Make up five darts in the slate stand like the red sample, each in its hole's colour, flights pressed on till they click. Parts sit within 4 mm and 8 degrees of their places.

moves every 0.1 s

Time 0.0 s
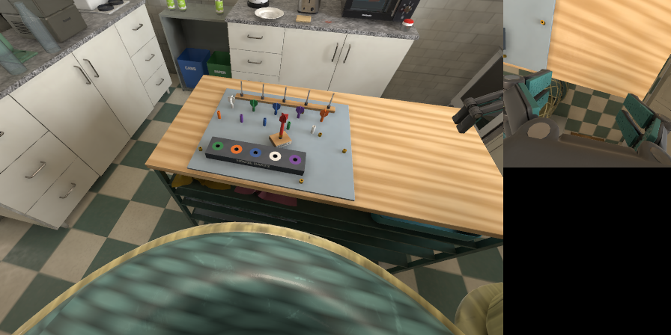C555 R638583336500600501597500477112e549460288 E513555

hold
B500500504
B501500516
B501500532
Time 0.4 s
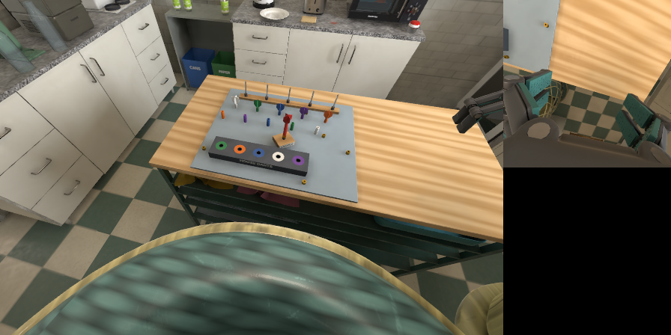C555 R637583336500600501597500477112e550460287 E513555

R498500502 B501500546
R497500502 B502500556
B503500564
R499499501 B503500568
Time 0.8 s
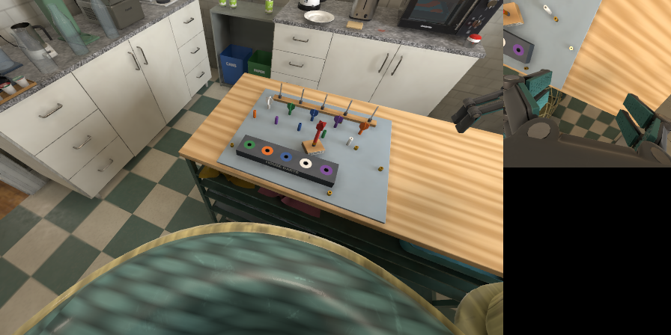C555 R637583336500600501597500477112e550460286 E513555

B503500567
B502500564
B502500556
B502500544
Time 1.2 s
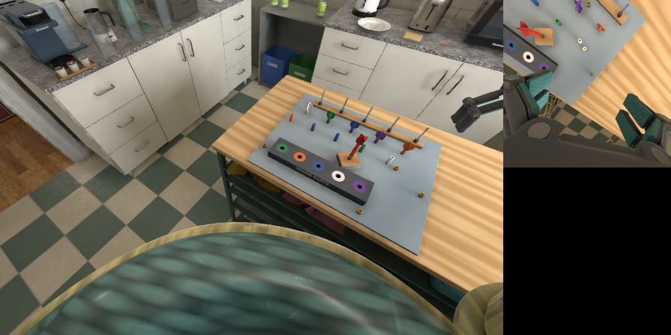C555 R637583336501600500597500477112e550460287 E513555

R501500499 B501500530
B501500515
R502500497
hold
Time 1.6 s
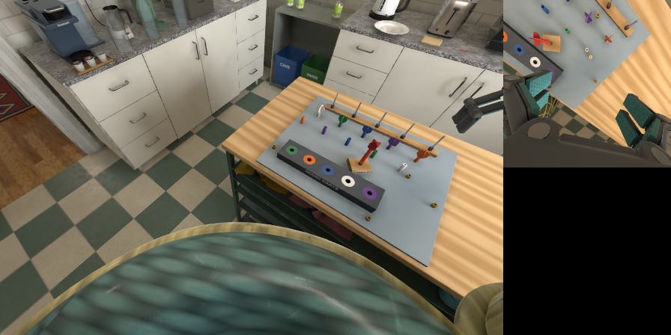C555 R638583336500600501597500477112e549460288 E513555

hold
hold
hold
E488495
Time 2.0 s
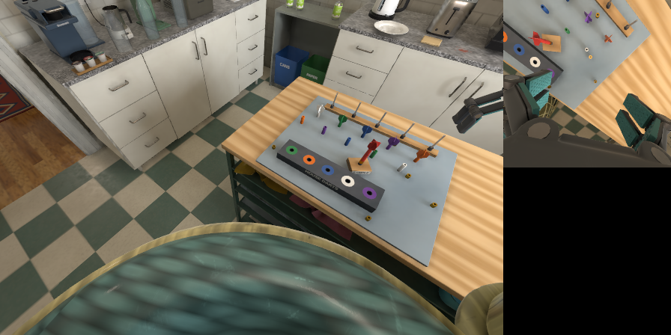C555 R637583336500600501597500477112e549460288 E513555

E461485
E428472
E401462
E392458
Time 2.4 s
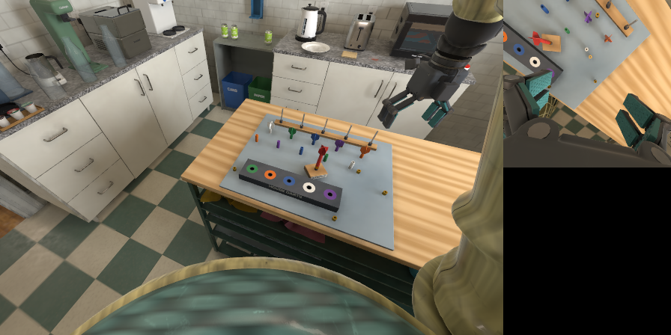C548 R599585371500600501600500509112e530462298 E495548

E402462
E431473
R499500500
hold
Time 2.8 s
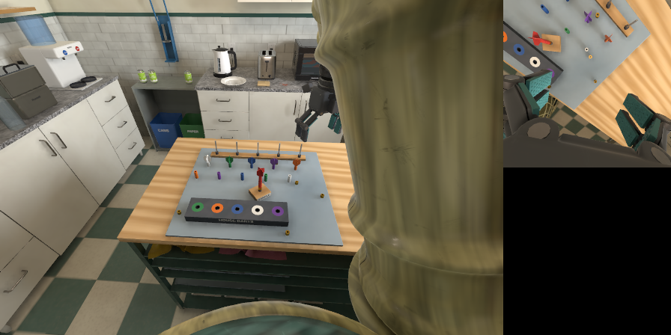C541 R555588392500600501593500537112e510464301 E478541

hold
hold
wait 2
R500500501
R500502504
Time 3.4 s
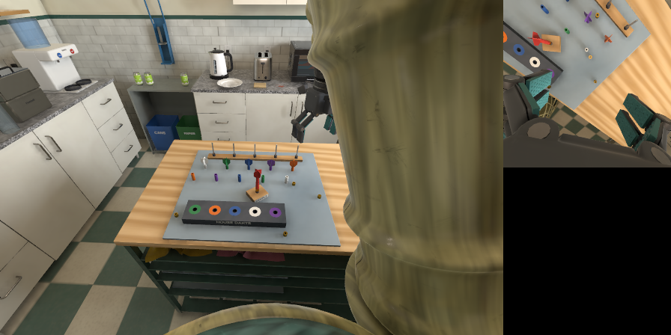C541 R553588393500600501593500538112e509464302 E477541

R501505510499501500500
R503509520499503500500
R504514531500505500500
R506520541500508500500e501521542
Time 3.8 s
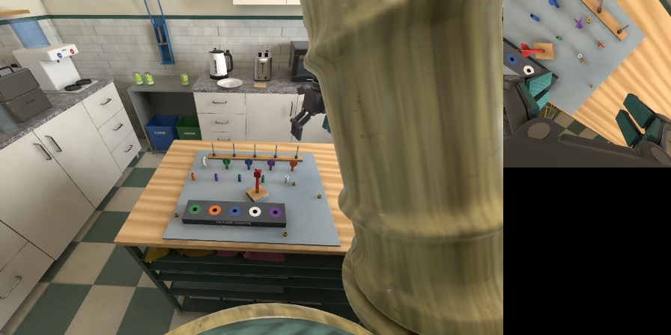C541 R555593403500600500595500532112e511468311 E477541

R507523548500510500460
R507525552500510500460
R507525553501511499460
R508525553501512499460e502535546
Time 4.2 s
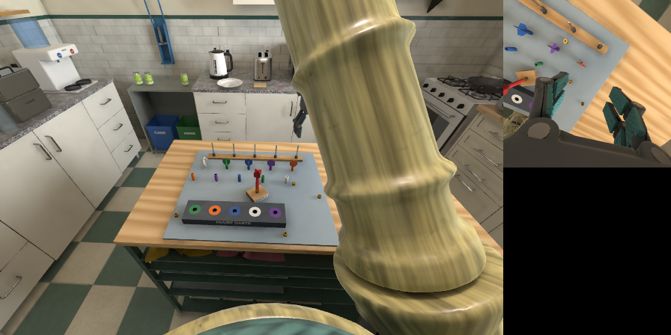C541 R558604426500600499599500516066e512481333 E477541

R507524551501512500460e504536543
R505522545502511500472e505533536
R506519539502511500500e505530530
R504514531501509500500
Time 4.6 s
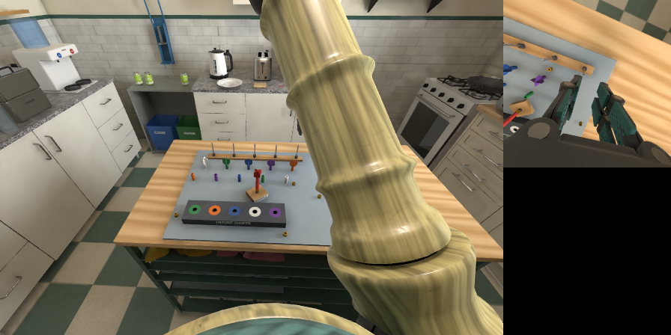C541 R560613446500600499600500499030e514496350 E477541

R503511524501507500500
R502507516501505500500
R501504509
R500501504
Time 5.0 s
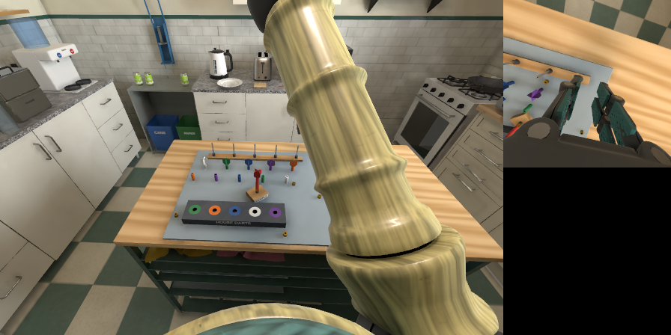C541 R561616452500600499600500493030e516503356 E477541

hold
hold
hold
R500499500
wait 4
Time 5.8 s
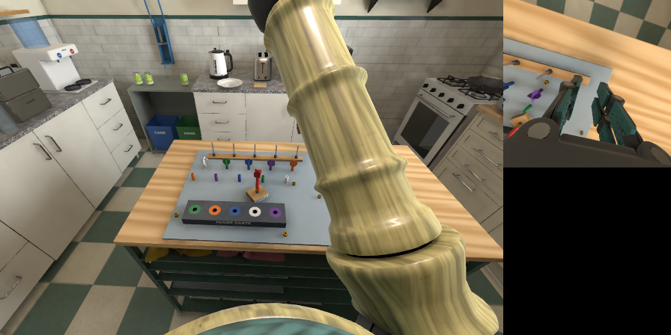C541 R561616452500600500600500494030e516503356 E477541

hold
R500499499
hold
R499499499
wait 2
R496499498
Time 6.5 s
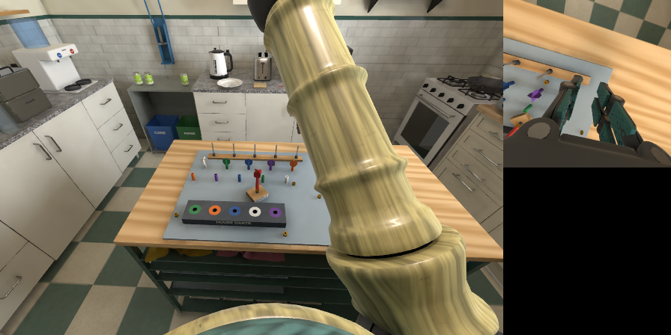C541 R561616452500600500600500494030e516503356 E477541

R491498497
R490497497
R492498498
R495499499
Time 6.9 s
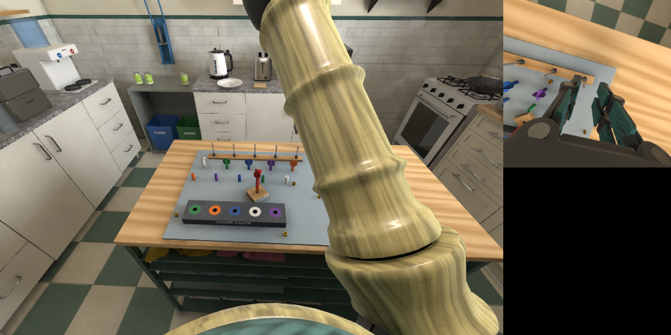C541 R558615451500600500600500494030e514502354 E477541

hold
hold
hold
hold
R499509499500501500489
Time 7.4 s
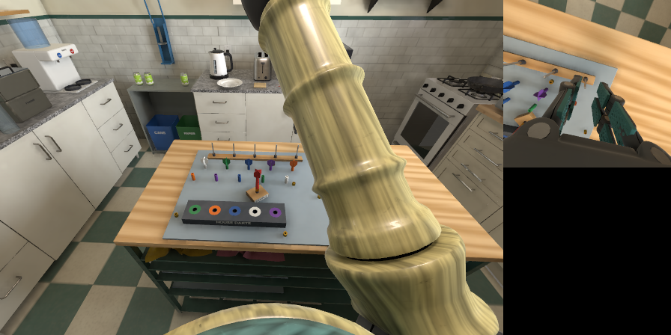C541 R557615451500600500600500494030e514502354 E477541

R499518499
R500522499e497510506
R500522499
R500521498
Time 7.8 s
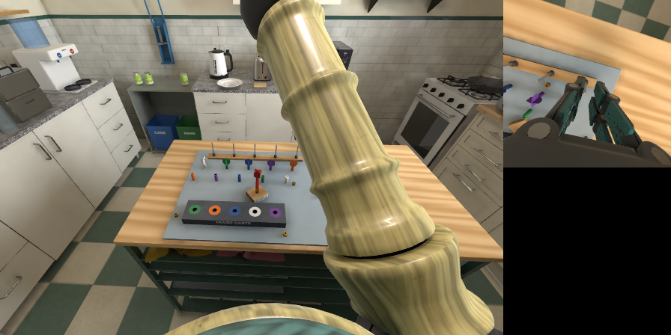C541 R557624451500600499600500493019e513506357 E477541

R500520499
R500520499
R500520499
R500514500
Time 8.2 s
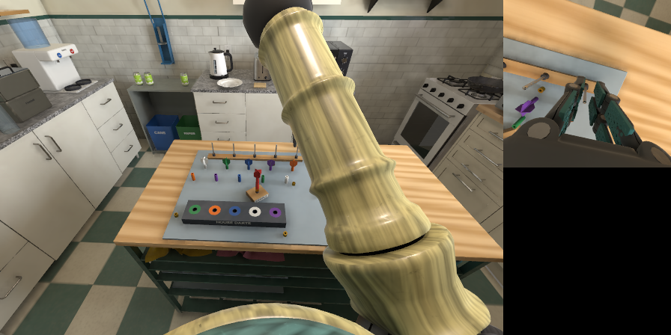C541 R557634451500600500600500493019e514510360 E477541

R500507500
hold
hold
R499499499501500499481
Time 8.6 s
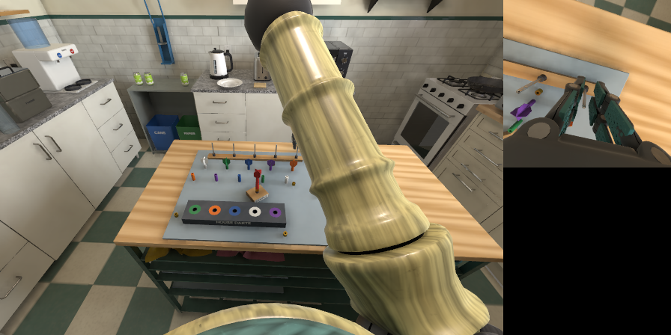C541 R557635451500600500600500493019e514511361 E477541

hold
R500499500500500500500
hold
R500500500
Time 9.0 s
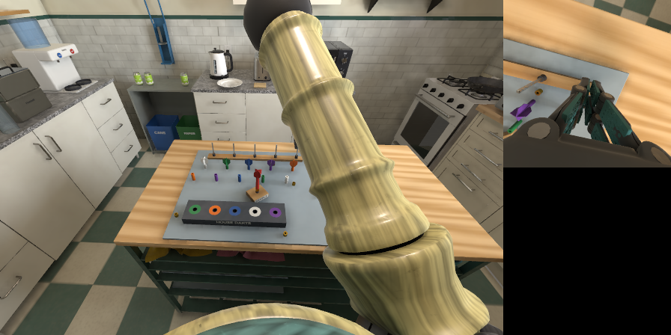C541 R557635451500600500600500493005e514511361 E477541

hold
hold
hold
hold
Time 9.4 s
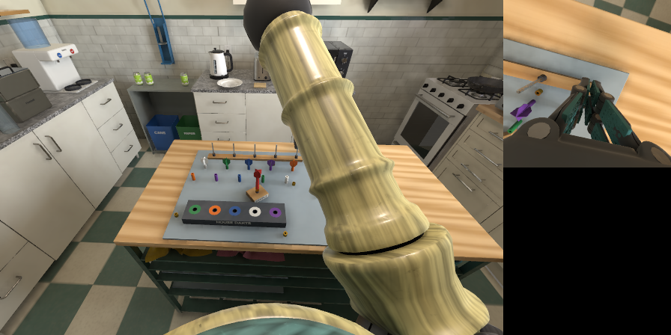C541 R557635451500600500600500493005e514511361 E477541

R500489499e497496496
R499478498e496490492
R496469493e494483486
R493465485e491477480
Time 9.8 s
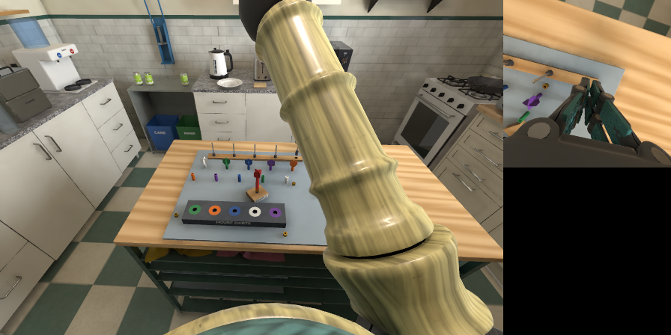C541 R556625448500600501600500493005e512506357 E477541

R488469470e485472471
R482475455e479469464
R478483446e476470460
R476489442e475473459
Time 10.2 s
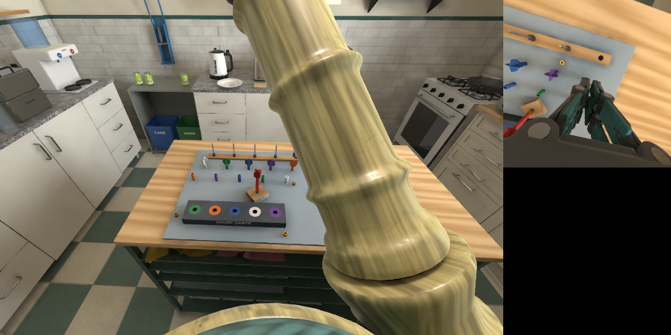C541 R548616429500600501600500493005e504493342 E477541

R476497442
R476501442e492472461
R476503442e504470461
R476504441e507471462
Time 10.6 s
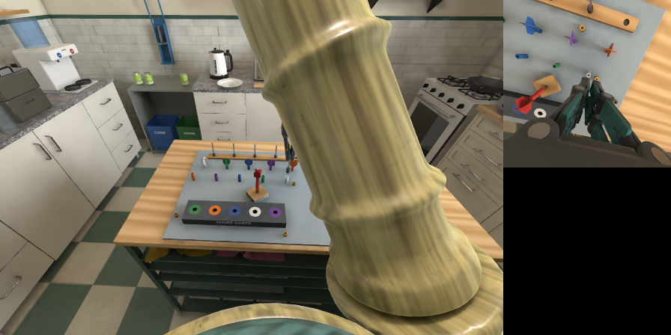C541 R538616403501600501600500492005e499480323 E477541

R476506442e506475465
R476507444e508477468
R479508449499499500500e504483471
R482508456
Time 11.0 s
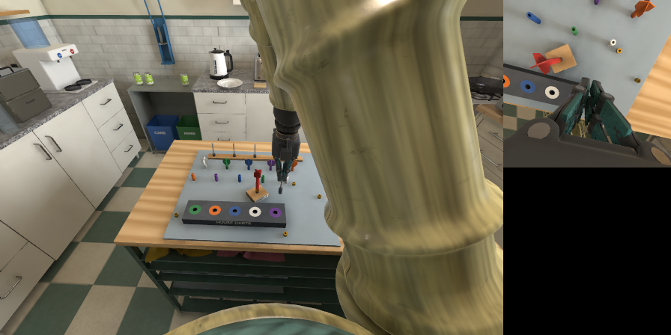C541 R528620380501600501600499493005e501470308 E477541

R485507464e504491482
R488505472e512490488
R493504482
R496502489
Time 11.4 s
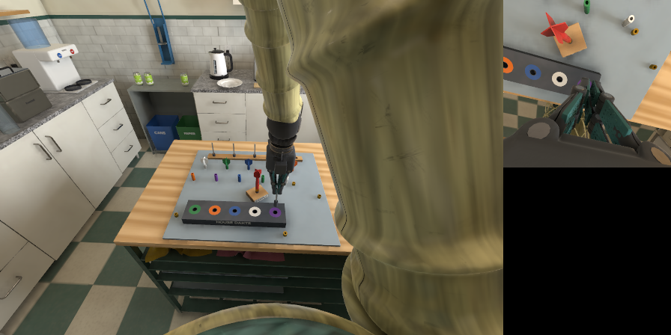C541 R524622369501600501600499493005e503467302 E477541

R497501495
hold
hold
hold
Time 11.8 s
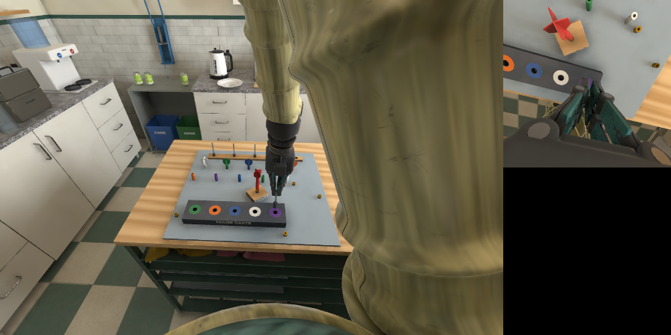C541 R524622368500600500600500493005e503466301 E477541

hold
hold
hold
R501506498
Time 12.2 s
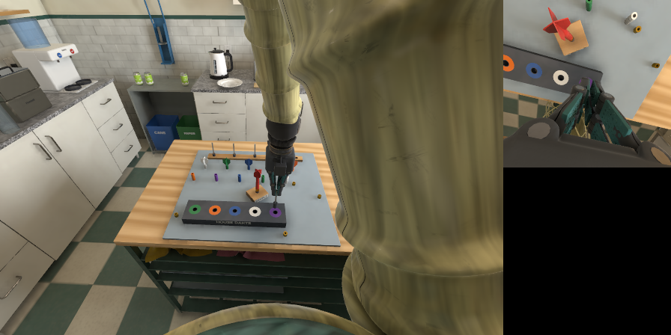C541 R524622368500600500600500493005e504466301 E477541

R502511496
R502512497
R500510499
R499509500
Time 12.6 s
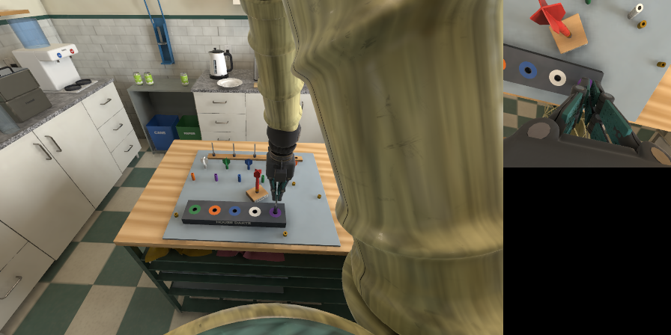C541 R524628367500600500600500493005e505468306 E477541

R499507500
R500504500
hold
hold
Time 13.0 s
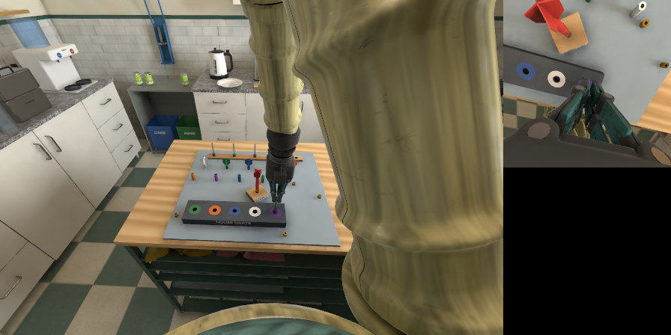C541 R524629367500600500600500493005e506468308 E477541

hold
R500503500
R500507500
R500506500
R500503500500500500514
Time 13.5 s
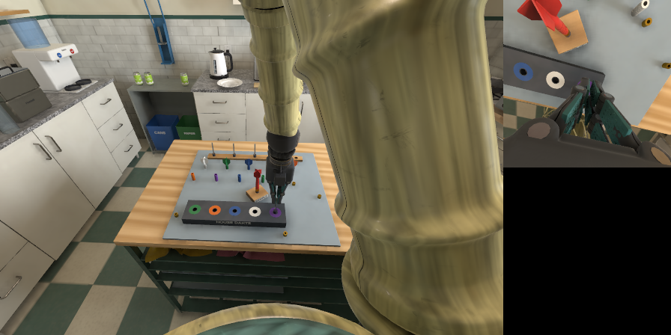C541 R524631367500600500600500493005e506469310 E477541

R499501499
hold
R500500500
hold
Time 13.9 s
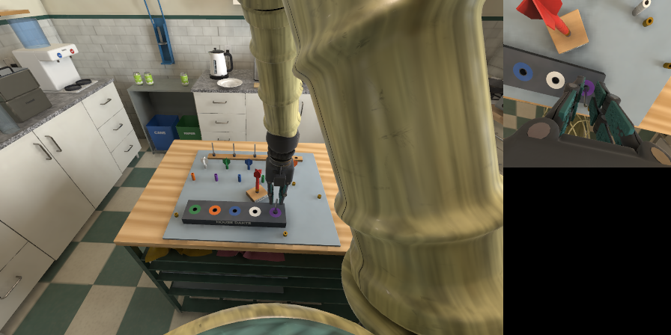C541 R524632367500600500600500493020e507469311 E477541

hold
hold
R500492500
R500484501
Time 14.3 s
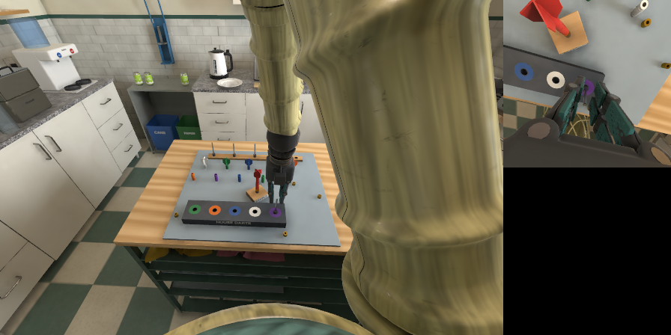C541 R524630367500600500600500493020e506469309 E477541

R500481507
R501482517500500500510
R503486533
R505491547e496511520
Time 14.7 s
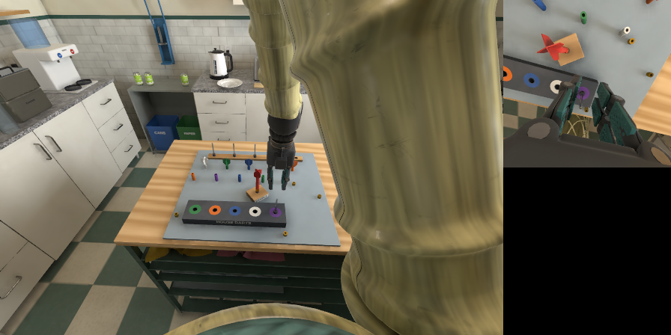C541 R525622378500600500600500493030e505468307 E477541

R505496555e497516530
R505499558e501519535
R505501559e503520536
R506502559e504522537
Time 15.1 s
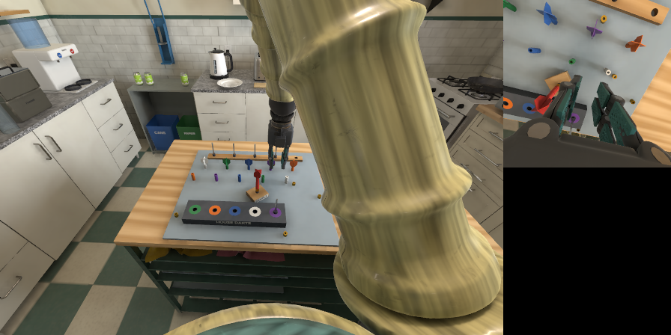C541 R528622404500600499600500493030e505476322 E477541

R506504559e505524537
R505505559e506526537
R505506558501499500500e508527537
R505506556e509528535
